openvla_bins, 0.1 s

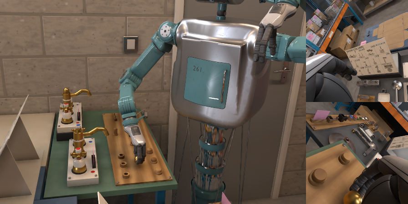R -59 232 1319, -3 94 34, 38 32 -87, 23, tips 15 27 124, 21 65 126, 4 65 125. L 311 -131 883, -3 94 34, 61 -25 75, 96, tips 15 12 123, 21 -106 124, 4 -106 125. Base. Camera 696, 3 -94 -34

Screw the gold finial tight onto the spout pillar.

128 112 122 128 128 128 21 128 128 128 128 128 128 128 128 128 128 128 128 128 128 128 255 128 128 128 128 128 128 128 128 128 128 128 128
